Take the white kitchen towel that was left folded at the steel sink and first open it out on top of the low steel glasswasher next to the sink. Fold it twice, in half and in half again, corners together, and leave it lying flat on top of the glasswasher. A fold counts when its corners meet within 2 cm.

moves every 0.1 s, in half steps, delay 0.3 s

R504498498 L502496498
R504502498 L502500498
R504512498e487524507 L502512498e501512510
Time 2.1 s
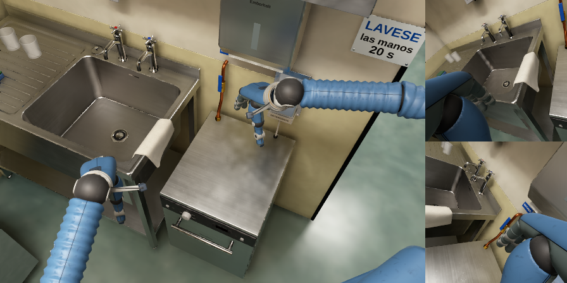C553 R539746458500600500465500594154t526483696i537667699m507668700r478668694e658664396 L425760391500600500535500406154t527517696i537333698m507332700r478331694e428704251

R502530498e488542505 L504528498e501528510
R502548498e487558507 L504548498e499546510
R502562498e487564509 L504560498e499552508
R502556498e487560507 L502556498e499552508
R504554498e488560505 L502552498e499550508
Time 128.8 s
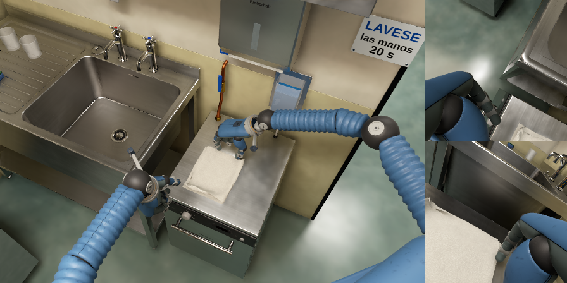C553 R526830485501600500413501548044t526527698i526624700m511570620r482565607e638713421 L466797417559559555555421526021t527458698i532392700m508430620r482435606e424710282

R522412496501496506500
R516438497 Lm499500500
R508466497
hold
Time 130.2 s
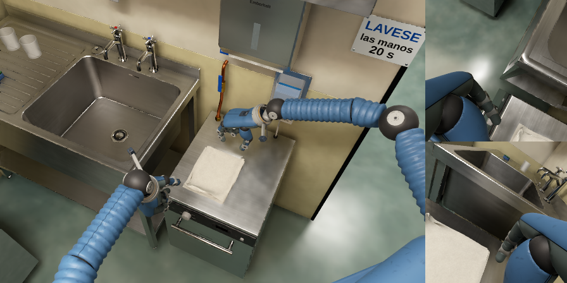C553 R530813485497600501411497546044t527527698i526623700m511570620r482565607e647701421 L466797417559559555556421526021t527458698i534393700m507430620r482435606e424710282

hold
R488498479 L501494494
R459498444500498500500e459500490 L495492486
R431500412500496498500i500499500e434486478 L492488475i500499500
R415498394e414478471 L490488471
R411498390502496498500 L491488469m499500499
R415500390502496498500 L490486471
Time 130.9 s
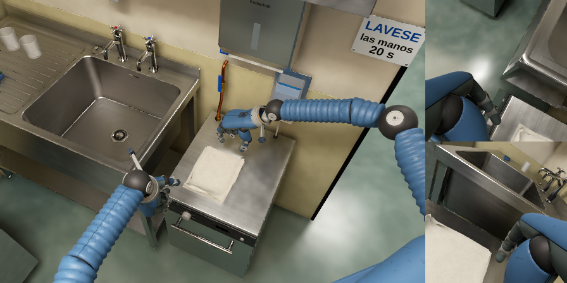C553 R527813482497600501411497546044t526527698i526623700m511570620r482565607e646700420 L466797417559559555556421526021t527458698i534393700m506430620r482435606e424710281

R417502393500496498500 L492486473i501500500m499500500
R417502393500496498500 L492486473
R416502397500496500500 L492488473m499500500
R424506401500496500500 L490488473
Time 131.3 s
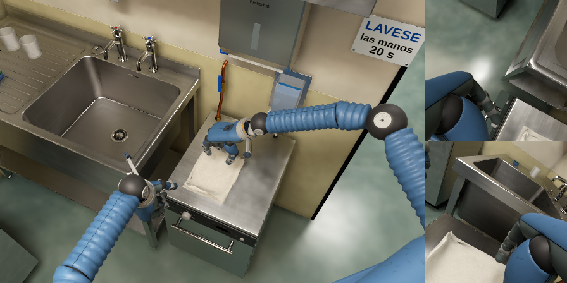C553 R512813464498600501410498544043t527527698i526623700m511570620r482565607e631692413 L464795411559559555556421526021t527458698i534392700m506430620r482435606e423711276

R439518417e431520466 L492488475
R459534438e446532477 L496488480
R477546460e457540486 L497490484m499500500
R490548475500498502500e465542491 L499490488
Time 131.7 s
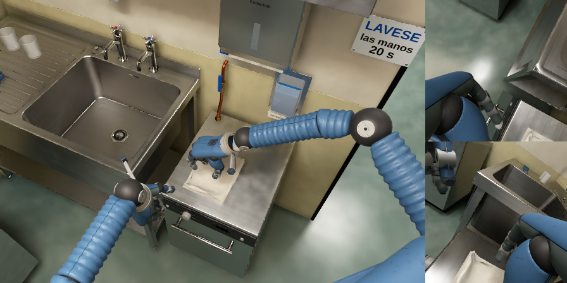C553 R497815447499600501409499542043t527527698i526623700m511570620r482565607e615687404 L462794407558559555556421526021t527458698i536392700m505430620r482435606e423711271

R495542484e474540496 L499492492i501500500
R499532490e482538500 Lm499500500
R501526494e486538505
R502524498e489538507
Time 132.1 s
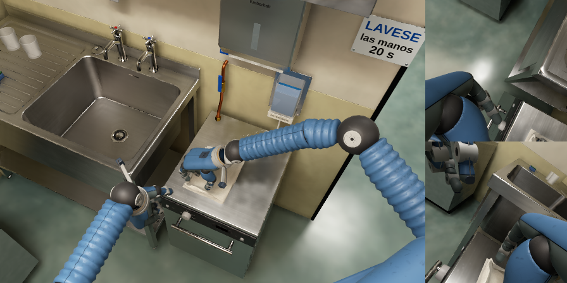C553 R491822438500600501409499542043t527527698i526623700m511570620r482565607e606690399 L460793404558559556556421526021t527458698i536392700m504430620r482435606e422712267

R504520498e491534507
Re495528508 Lm499500500
R502502496
hold
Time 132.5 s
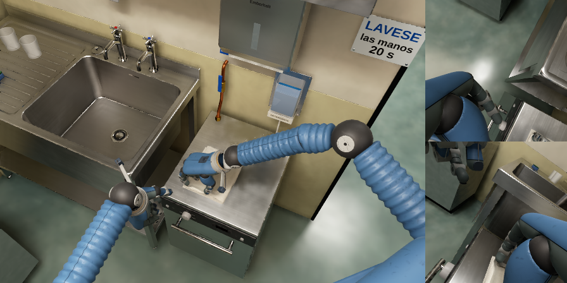C553 R490828437499600501409499541043t527527698i526623700m511570620r482565607e603693398 L460792403559559555555421526021t527458698i537392700m504430619r482435606e422712267

hold
hold
hold
R504500496
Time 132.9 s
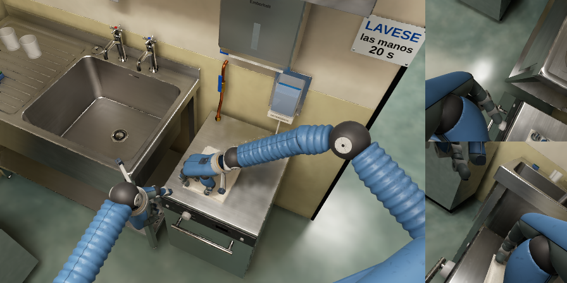C553 R490830437499600501409499541043t527527698i526623700m511570620r482565607e602694397 L460792404559559555556421526021t527458698i537392700m503430619r482435606e422712267

R504502496
hold
R502498498
R502484498
R502468498
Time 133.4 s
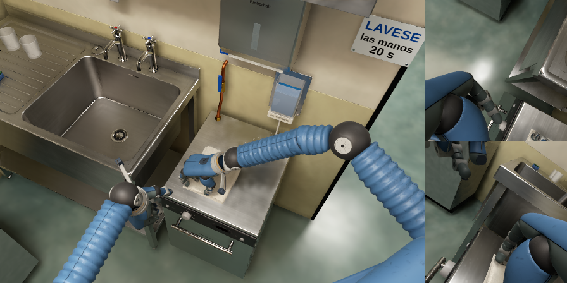C553 R490830437499600501409499541043t527527698i526623700m511570620r482565607e602694397 L460792404559559555556421526021t527458698i537392700m503430619r482435606e422712267

R502456496
R508452499
R532452507
R561452517500500502500
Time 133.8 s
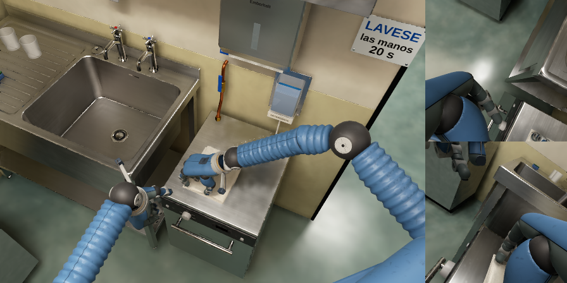C553 R490828437499600501409499541043t527527698i526623700m511570620r482565607e603691397 L460792404559559555555421526021t527458698i537392700m503430619r482435606e422712267

R590452528
R604452531500500504500
R610452533500500502500
R610454531500500502500
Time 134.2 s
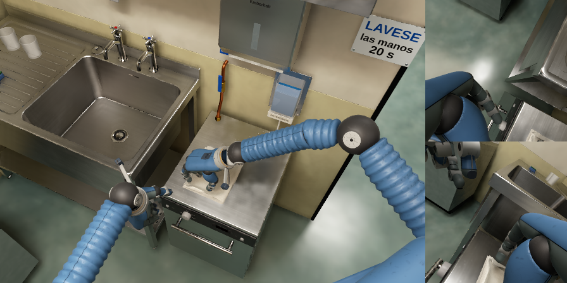C553 R494821439499600501409498541043t527527698i526623700m511570620r482565607e607685397 L460792404559559555555421526021t527458698i537392700m503430619r482435606e422712267

R610454533500500500500e613480546
R610456531500500500500e622488551
R612456534e632496553
R612456534500500500500e640504554
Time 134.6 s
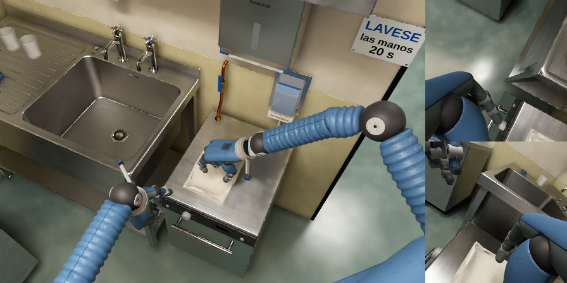C553 R512813445495600503409495542043t527527698i526623700m511570620r482565607e620673399 L460792403559559555555421526021t527458698i537392700m503430619r482435606e422712267

R612454534e650514553
R606458529498500500500e648524551
R573470520498500500500e613530542
R538484507
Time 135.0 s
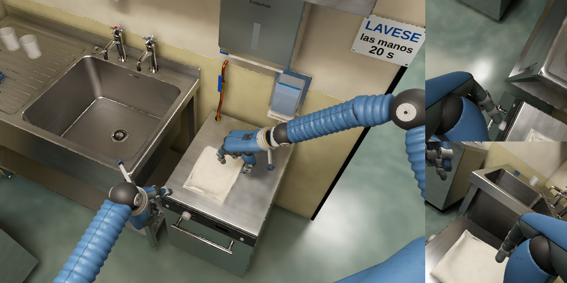C553 R533804452494600504409493542043t527527698i526623700m511570620r482565607e644665404 L460792404559559555555421526021t527458698i537392700m503430619r482435606e422712267

hold
hold
hold
hold
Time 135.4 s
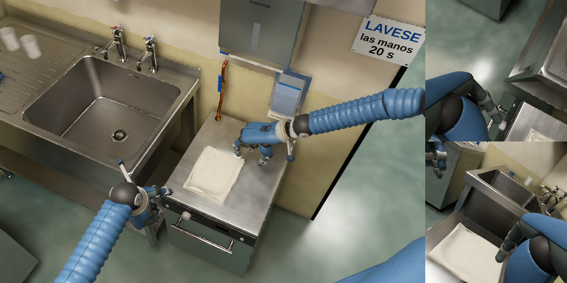C553 R545799456493600504409492542043t526527698i526623700m511570620r482565607e657665407 L460792404559559555556421526021t527458698i537392700m503430619r482435606e422712267

hold
hold
hold
hold
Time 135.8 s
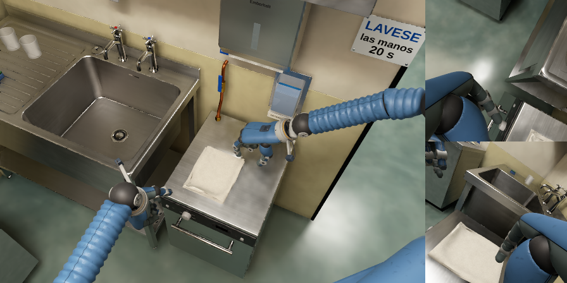C553 R545799456494600503409493542043t526527698i526623700m511570620r482565607e658666407 L460792403559559555555421526021t527458698i537392700m503430619r482435606e422712267

hold
hold
hold
hold
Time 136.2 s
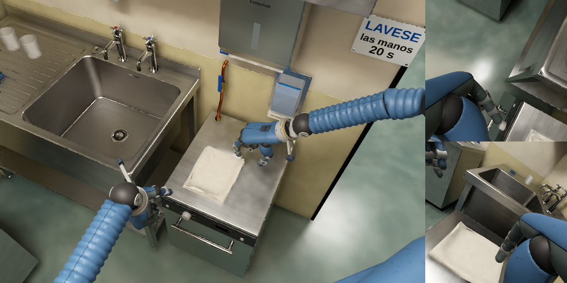C553 R545799456494600503409493542043t526527698i526623700m511570620r482565607e658666408 L460792404559559555556421526021t527458698i537392700m503430619r482435606e422712267

hold
hold
hold
hold
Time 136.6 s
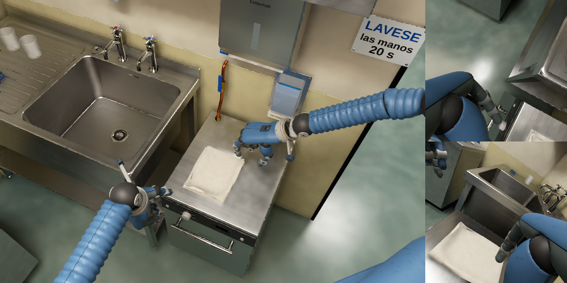C553 R545799456494600503409493542043t526527698i526623700m511570620r482565607e658666408 L460792404559559555556421526021t527458698i537392700m503430619r482435606e422712267

done
